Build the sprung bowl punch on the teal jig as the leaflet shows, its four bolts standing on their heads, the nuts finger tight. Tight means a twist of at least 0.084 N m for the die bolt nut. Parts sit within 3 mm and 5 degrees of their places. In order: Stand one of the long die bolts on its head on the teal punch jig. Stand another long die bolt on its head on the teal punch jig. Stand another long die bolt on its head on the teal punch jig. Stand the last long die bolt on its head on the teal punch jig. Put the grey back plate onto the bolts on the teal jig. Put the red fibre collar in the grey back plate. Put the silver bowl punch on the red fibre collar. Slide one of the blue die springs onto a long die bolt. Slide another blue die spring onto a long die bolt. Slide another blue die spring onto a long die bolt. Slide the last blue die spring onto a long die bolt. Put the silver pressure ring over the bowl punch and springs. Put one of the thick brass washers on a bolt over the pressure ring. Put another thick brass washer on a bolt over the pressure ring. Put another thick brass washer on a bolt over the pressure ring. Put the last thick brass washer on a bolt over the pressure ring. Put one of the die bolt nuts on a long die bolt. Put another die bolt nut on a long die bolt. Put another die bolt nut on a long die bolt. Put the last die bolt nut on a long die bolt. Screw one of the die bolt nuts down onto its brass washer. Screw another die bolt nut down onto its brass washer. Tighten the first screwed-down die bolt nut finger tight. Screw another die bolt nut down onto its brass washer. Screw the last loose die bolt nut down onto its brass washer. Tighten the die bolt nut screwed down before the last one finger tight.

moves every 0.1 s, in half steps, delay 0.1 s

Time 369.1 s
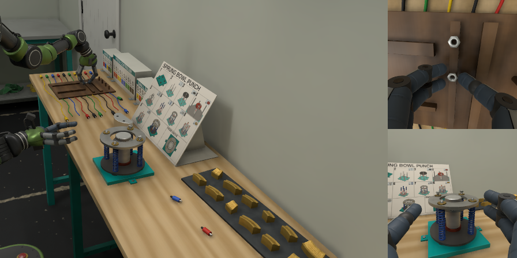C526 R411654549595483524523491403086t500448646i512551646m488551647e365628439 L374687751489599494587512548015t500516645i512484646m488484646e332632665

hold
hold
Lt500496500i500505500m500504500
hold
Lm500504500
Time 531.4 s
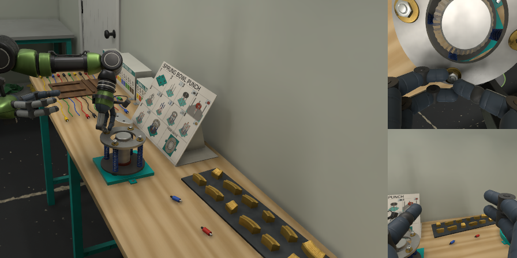C526 R416604494596483524522491403086t500448646i512551646m488551647e369578385 L436661562500600500486500401002t500511627i512485631m488499625e355598560

Lt500513502i500495499m500484504
Lt500507502m500486504
Lt500501501
L496498501
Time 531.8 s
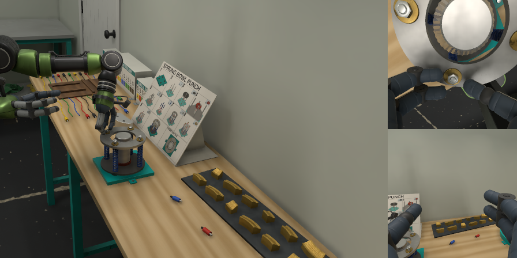C526 R416604494596483524522491403086t500448646i512551646m488551647e370578385 L436661562500600500486500401024t500523629i512480630m488483629e355598560

Lm500498501
hold
hold
L498500500500492500500
L498500500500482500500
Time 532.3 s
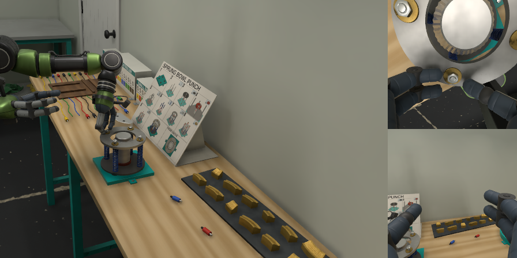C526 R416604494596483524522491403086t500448646i512551646m488551647e370578385 L436661562500600500487500401024t500521630i512480630m488480630e354598560

L498500498500468500500
L498498498500458500500
L498498498500444500500
L498498498500432500500
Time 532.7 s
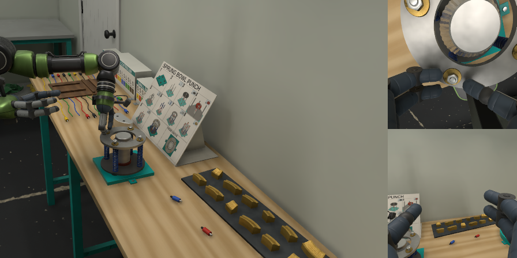C526 R416604494596483524522491403086t500448646i512551646m488551647e370578385 L436661562499600500509500400024t500521630i512480630m488480630e351600559

L497498496500420498500
L497500494500414498500
L497500494500416498500
L499498496500422498500
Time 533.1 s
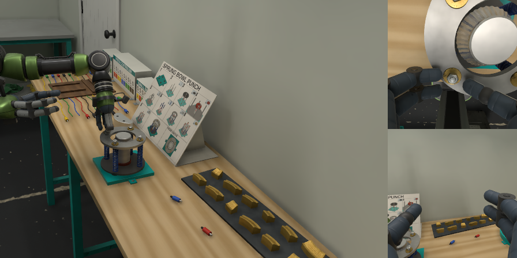C526 R416604494596483524522491403086t500448646i512551646m488551647e370578385 L436661561499600500555500416024t500521630i512480630m488480630e342603557

L500498498500434498500
L498498498500446500500
L498500498500460500500
L498498498500472500500
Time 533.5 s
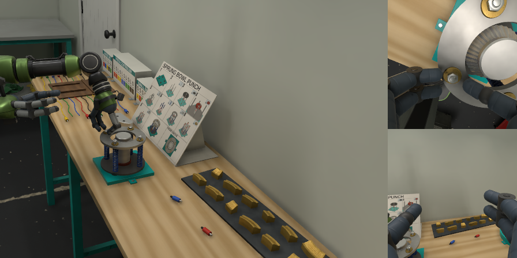C526 R416604494596483524522491403086t500448646i512551646m488551647e369578385 L436661561499600500580500440024t500521630i512480630m488480630e338605555

hold
hold
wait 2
Lt500495500i500505500m500505500
hold
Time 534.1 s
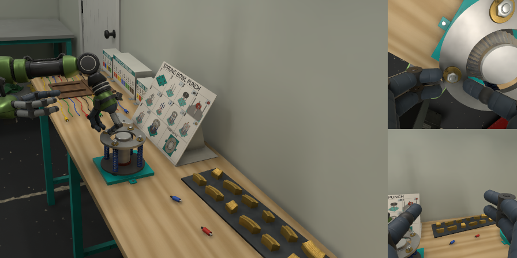C526 R416604494596483524522491403086t500448646i512551646m488551647e369578385 L436661561499600500584500445024t500521630i512480630m488481630e337605555

Lt500495500i500505500m500505500
Lt500495500i500505500m500505500
Lt500495500i500505500m500505500
Lt500495500i500505500m500505500
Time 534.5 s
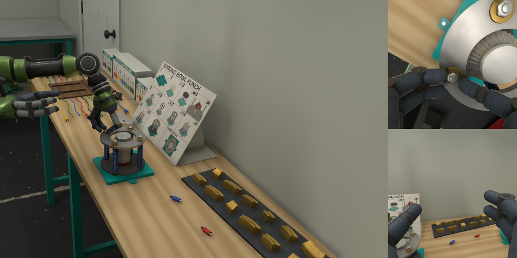C526 R416604494596483524522491403086t500448646i512551646m488551647e369578385 L436661561499600500584500445011t500515630i512486630m488487631e337605555

Lt500495500i500505500m500505500
Lt500500499i500499500m500505500
Lt500501500i500499500m500505500
Lt500496498i500504498m500502499
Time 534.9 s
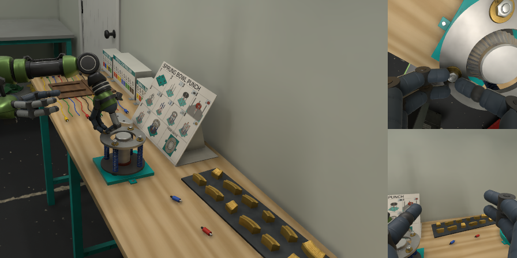C526 R416604494596483524522491403086t500448646i512551646m488551647e369578385 L436661561499600500584500445005t500512630i512488631m488492631e337605555

Lt500495498
hold
hold
hold
